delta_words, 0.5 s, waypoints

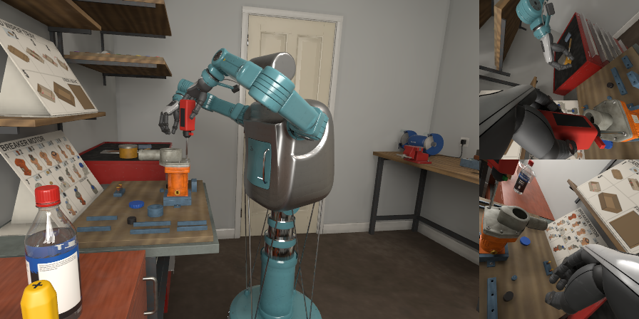R -302 125 1262, 0 100 0, -65 0 -76, 13, tips 15 33 124, 24 61 125, 6 61 125. L -182 40 1016, -35 91 -24, 68 7 -73, 36, tips 15 -20 124, 21 -71 125, 5 -71 125. Base. Camera 392, 1 19 98, 100 -3 0

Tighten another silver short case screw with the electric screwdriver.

R left 1 close 1t500500500i500500500m500501500 L down 7 near 1 tipright 1 close 15t505473492i500518495m500506498 B500500500
